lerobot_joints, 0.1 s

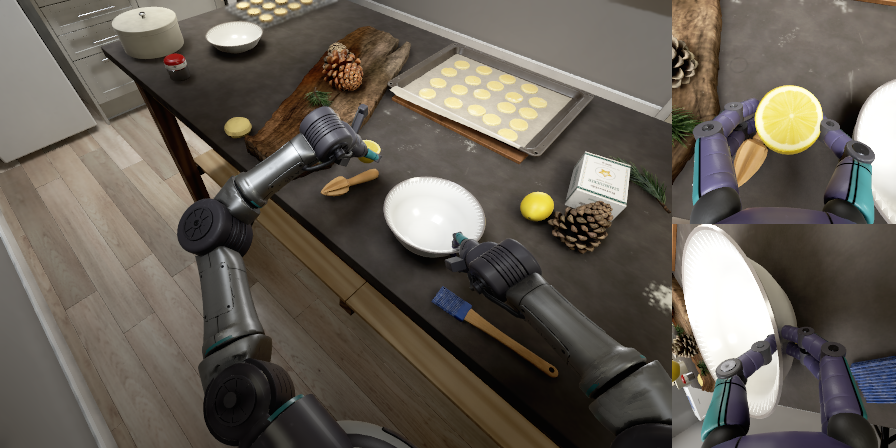R joints 122 -6 66 72 106 40 19, 412 139 61, 48 46 -75, -31 -70 -64, 0, tips 0 -8 96, 8 3 95, -8 5 96. L joints 106 70 101 88 73 73 -66, 439 383 120, 72 12 -68, 13 -99 -4, 36, tips 0 26 96, 8 -23 97, -8 -21 97. Torso joints 204. Camera 33 54 556, 43 44 -79, 71 -70 0
{"right_j1.pos": 121.8, "right_j2.pos": -6.3, "right_j3.pos": 66.0, "right_j4.pos": 72.1, "right_j5.pos": 105.8, "right_j6.pos": 40.5, "right_j7.pos": 19.1, "right_grip.pos": 0, "right_thumb_x.pos": 0.0, "right_thumb_y.pos": -7.8, "right_thumb_z.pos": 95.7, "right_index_x.pos": 7.6, "right_index_y.pos": 3.0, "right_index_z.pos": 95.4, "right_middle_x.pos": -7.6, "right_middle_y.pos": 4.5, "right_middle_z.pos": 96.1, "left_j1.pos": 106.1, "left_j2.pos": 70.5, "left_j3.pos": 100.5, "left_j4.pos": 87.9, "left_j5.pos": 73.3, "left_j6.pos": 73.4, "left_j7.pos": -66.4, "left_grip.pos": 43, "left_thumb_x.pos": 0.0, "left_thumb_y.pos": 25.8, "left_thumb_z.pos": 96.1, "left_index_x.pos": 7.6, "left_index_y.pos": -22.9, "left_index_z.pos": 96.8, "left_middle_x.pos": -7.6, "left_middle_y.pos": -20.6, "left_middle_z.pos": 96.8, "t1.pos": 203.8}

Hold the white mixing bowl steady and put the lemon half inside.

{"right_j1.pos": 121.9, "right_j2.pos": -6.2, "right_j3.pos": 66.0, "right_j4.pos": 72.3, "right_j5.pos": 105.7, "right_j6.pos": 40.2, "right_j7.pos": 19.4, "right_grip.pos": 0, "right_thumb_x.pos": 0.0, "right_thumb_y.pos": 10.4, "right_thumb_z.pos": 85.0, "right_index_x.pos": 7.6, "right_index_y.pos": -8.2, "right_index_z.pos": 89.3, "right_middle_x.pos": -7.6, "right_middle_y.pos": -8.1, "right_middle_z.pos": 89.8, "left_j1.pos": 106.9, "left_j2.pos": 64.3, "left_j3.pos": 100.7, "left_j4.pos": 90.3, "left_j5.pos": 76.0, "left_j6.pos": 79.3, "left_j7.pos": -62.4, "left_grip.pos": 25, "left_thumb_x.pos": 0.0, "left_thumb_y.pos": 21.2, "left_thumb_z.pos": 95.7, "left_index_x.pos": 7.6, "left_index_y.pos": -18.7, "left_index_z.pos": 96.3, "left_middle_x.pos": -7.6, "left_middle_y.pos": -18.3, "left_middle_z.pos": 96.4, "t1.pos": 203.9}
